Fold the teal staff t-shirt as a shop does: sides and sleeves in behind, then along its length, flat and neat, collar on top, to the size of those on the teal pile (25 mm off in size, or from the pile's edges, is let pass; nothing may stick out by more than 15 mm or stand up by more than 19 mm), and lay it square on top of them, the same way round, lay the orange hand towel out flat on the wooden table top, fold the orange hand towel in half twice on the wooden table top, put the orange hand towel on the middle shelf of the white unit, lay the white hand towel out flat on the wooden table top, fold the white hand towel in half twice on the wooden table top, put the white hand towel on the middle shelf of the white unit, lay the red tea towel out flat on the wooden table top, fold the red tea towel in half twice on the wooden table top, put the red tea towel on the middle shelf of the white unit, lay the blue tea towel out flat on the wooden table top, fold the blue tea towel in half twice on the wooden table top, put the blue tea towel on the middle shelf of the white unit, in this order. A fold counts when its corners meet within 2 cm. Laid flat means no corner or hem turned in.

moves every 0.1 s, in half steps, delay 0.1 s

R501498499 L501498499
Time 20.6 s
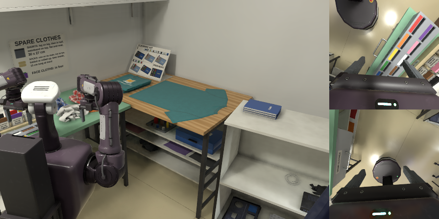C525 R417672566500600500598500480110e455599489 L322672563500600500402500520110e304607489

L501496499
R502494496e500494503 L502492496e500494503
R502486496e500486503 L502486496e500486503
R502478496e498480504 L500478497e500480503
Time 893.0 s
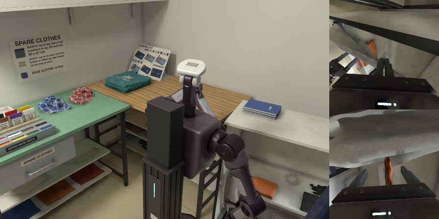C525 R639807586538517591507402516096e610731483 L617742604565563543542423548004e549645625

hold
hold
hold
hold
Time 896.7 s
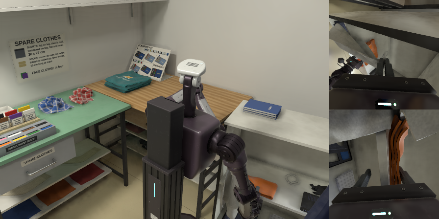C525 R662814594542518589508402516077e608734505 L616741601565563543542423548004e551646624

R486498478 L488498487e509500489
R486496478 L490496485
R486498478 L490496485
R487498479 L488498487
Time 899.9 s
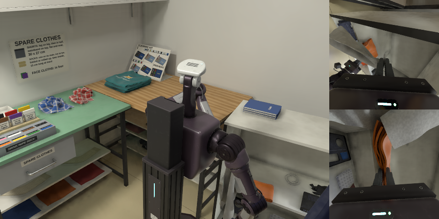C525 R656806583542513590506401512009e612731487 L611741595565563543542423548004e554647620

hold
hold
hold
hold
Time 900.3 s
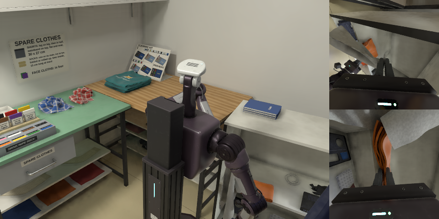C525 R656806583542513590506401512009e612731487 L611741595565563543542423548004e554647620

hold
hold
R499486499 L497488500
R496474496497502500500 L496476498
R493462493496502501500 L496464498e493464493
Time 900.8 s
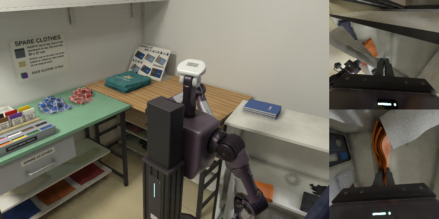C525 R655803583543514589506401513009e614729484 L611737595565563542542423548004e554646620

R489452491497500503500 L496458498e494444478
R488448489496500501500 L496456496e492440475
R488448487494500502500 L496456496e489444478
R489448488494502502500 L495458497e485454486
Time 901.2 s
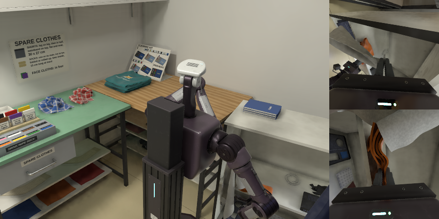C525 R654793580543519589508402517009e622721473 L611729594565563543542423548004e552633616

R488448489494502502500 L495458497e482458486
R485448486494502502500 L495460497e481454482
R487450485494502502500 L493462495e482462486
R489460488496502501500 L495470494e486472491
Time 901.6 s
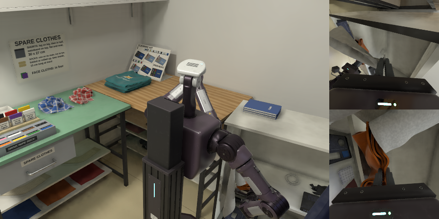C525 R651782577544524587511403522009e627712466 L610721594565563543542423548004e548624612

R492472494497502503500 L497480497e491478490
R496484498 L497490500
R499494499
hold
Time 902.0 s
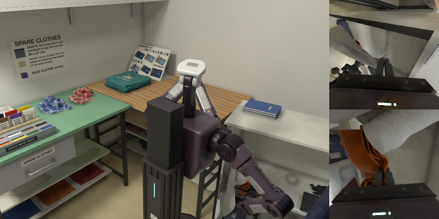C525 R650779577544526586512403523009e628709464 L610718593565563543542423548004e546621611

hold
hold
B498500500
B490501500
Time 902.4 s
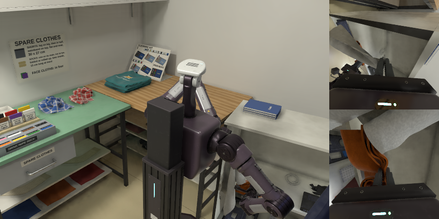C525 R650779576544526586512403523009e628709463 L610718593565563543542423548004e546621611

B477503500
L493494495 B463504499
B451505499
B444506499
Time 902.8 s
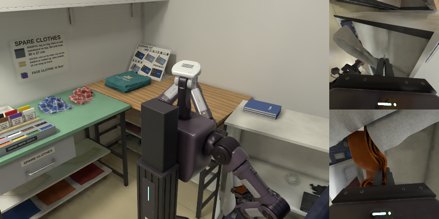C525 R639779566544526586512403523009e616709453 L598718583565563542542423548004e535621601

B442507499
B444507498
B448506499
B457505499
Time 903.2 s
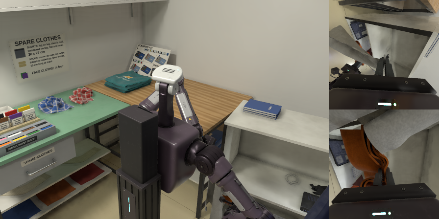C525 R618779548545526586512403523009e597709437 L578718564566562542542423548004e517621584

B468503499
B482502499
hold
hold
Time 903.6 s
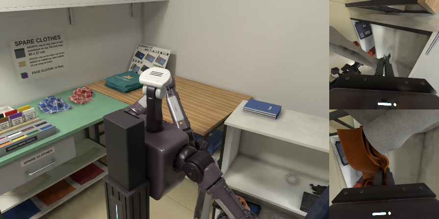C525 R613779543545526586512403523009e590709430 L573718560566563542542423548004e510621578

hold
hold
hold
hold
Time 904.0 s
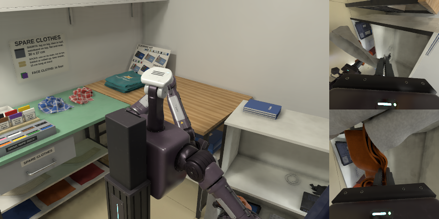C525 R614779543545526586512403523009e591709430 L573718560566563542542423548004e510621578

hold
hold
hold
hold
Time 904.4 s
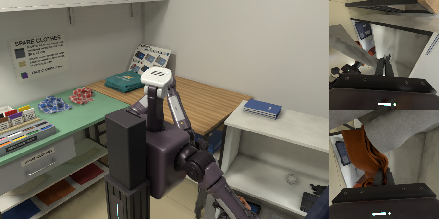C525 R614779543545526586512403523009e590709430 L573718560566563542542423548004e510621578

hold
hold
R497492500 L497494500
R497486500e500488500 L497486500e500488500
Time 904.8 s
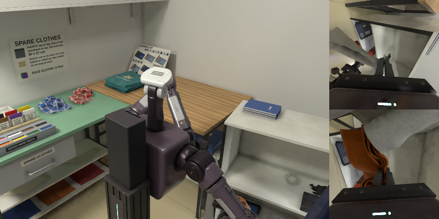C525 R613778543545526586512403523009e591709430 L573718560566563542542423548004e510621578

R499478499e500480503 L497478500e503478500
R499472499e500472503 L497470500e503472500
R499466501e499468501 L497466500e501468501
R499458501e500462500 L497458500e500462500
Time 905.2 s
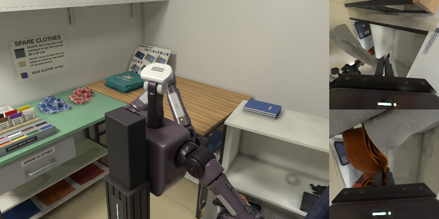C525 R614773543545526586512403523009e590703430 L573712560566563542542423548004e510615578

R497452500e501456499 L497452500e497458503
R499446499e503452497 L497446500e494456505
R499448499e501454499 L499450499e497456503
R497454500e501458501 L499454499e500458500
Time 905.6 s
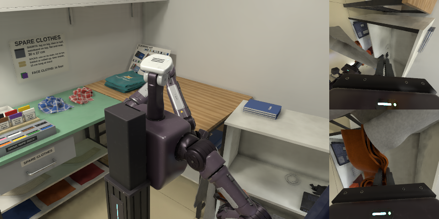C525 R614760543545526586512403523009e591693430 L573700560566563542543423548004e509605579

R499458501e501460501 L497458500e500460500
R500460500e500462503 L497460500e501462501
R499460499e499462501 L497460500e501462501
R497458500e500460500 L497458500e500460500
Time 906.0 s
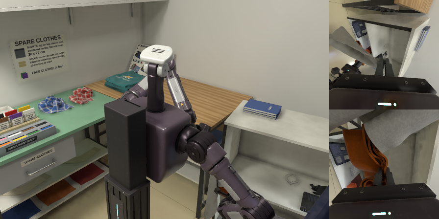C525 R614752543545526586512403523009e591684430 L573691560566563542543423548004e509596579

R497458500e501462501 L497458500e500460500
R497460500e500462503 L497460500e501462501
R499458501e499460501 L497458500e501462501
R499458501e499460501 L497458500e501460501
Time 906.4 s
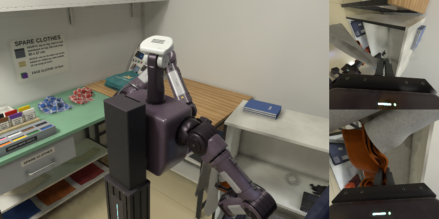C525 R614743543545526586512403523009e591675430 L573682560566563542542423548004e509587579

R497456500e500458500 L497456500e500458500
R497456500e501458501 L497458500e500460500
R499454499e501458501 L497456500e499460501
R499456499e500460500 L497458500e501460501
